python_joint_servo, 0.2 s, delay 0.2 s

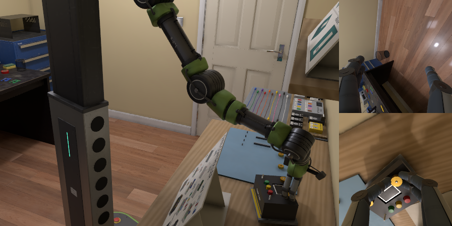R joints 87 33 46 40 -81 84, 181 -787 948, -1 0 -100, -100 -3 0, 16, tips 0 -17 144, 12 15 146, -12 18 146. L joints 81 -1 88 0 -83 -46, 216 646 918, 54 41 -74, -62 -40 -67, 126, tips 0 75 145, 12 -74 147, -12 -74 147. Torso joints 822. Base. Camera -751 -1027 1620, 69 59 -41, 66 -75 3
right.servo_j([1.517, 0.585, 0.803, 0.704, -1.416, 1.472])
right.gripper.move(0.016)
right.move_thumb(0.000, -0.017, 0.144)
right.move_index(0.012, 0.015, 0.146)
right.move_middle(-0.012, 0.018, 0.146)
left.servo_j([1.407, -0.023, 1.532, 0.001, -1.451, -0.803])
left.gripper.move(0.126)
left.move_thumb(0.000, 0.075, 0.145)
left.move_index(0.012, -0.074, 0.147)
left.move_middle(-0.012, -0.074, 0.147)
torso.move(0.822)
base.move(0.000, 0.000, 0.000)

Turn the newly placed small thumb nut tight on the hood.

right.servo_j([1.468, 0.385, 1.128, 0.469, -0.966, 2.366])
right.gripper.move(0.000)
right.move_thumb(0.000, -0.009, 0.142)
right.move_index(0.012, 0.010, 0.144)
right.move_middle(-0.012, 0.009, 0.143)
left.servo_j([1.407, -0.022, 1.531, 0.001, -1.451, -0.803])
